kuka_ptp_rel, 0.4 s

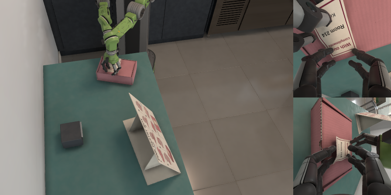R joints -17 -29 63 72 27 -63 22, 589 -5 112, 71 36 -60, 64 2 77, 29, tips 18 -23 146, 18 23 147, -18 23 146, -18 -27 148. L joints -18 54 12 29 36 -110 -61, 688 1 94, 10 -4 -99, 41 91 1, 46, tips 18 32 146, 18 -30 146, -18 -25 146, -18 26 146. Torso joints 670. Base. Camera 1854 357 1428, -60 -6 -80, -15 99 4

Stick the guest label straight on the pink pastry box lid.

R: PTP_REL {A1 2.26, A2 -9.05, A3 3.06, A4 7.44, A5 2.97, A6 -3.71, A7 -0.31}
R: GRIP(29.7)
R: SET_ring({ring_x 0.0, ring_y 2.7, ring_z -0.8})
L: PTP_REL {A1 -0.08, A2 -0.64, A3 0.77, A4 0.45, A5 0.31, A6 -0.71, A7 0.43}
L: GRIP(16.3)
L: SET_thumb({thumb_x 0.4, thumb_y -5.8, thumb_z -1.0})
L: SET_index({index_x 0.0, index_y 4.0, index_z -0.9})
L: SET_middle({middle_x 0.0, middle_y 4.2, middle_z -0.6})
L: SET_ring({ring_x 0.0, ring_y -4.1, ring_z -0.4})
SET_base({forward 0.0, left 0.1, turn_left 0.05})
